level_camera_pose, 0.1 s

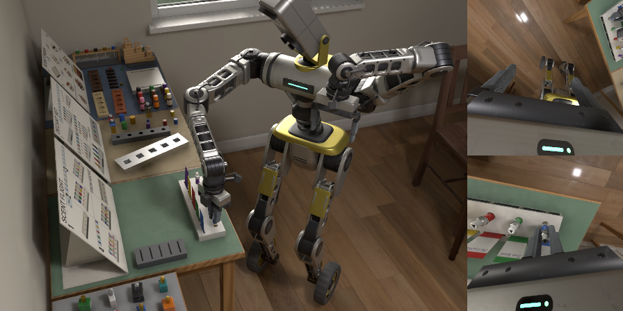R -57 1152 1209, 1 100 0, 66 0 -75, 16. L 293 825 1227, 0 100 0, -85 0 53, 110. Base. Camera 2015, 0 60 80, 100 0 0
R486788552501600500566500425016 L573706557500600500415500553110 B500500500

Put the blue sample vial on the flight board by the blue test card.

R486788552500600500566500425000
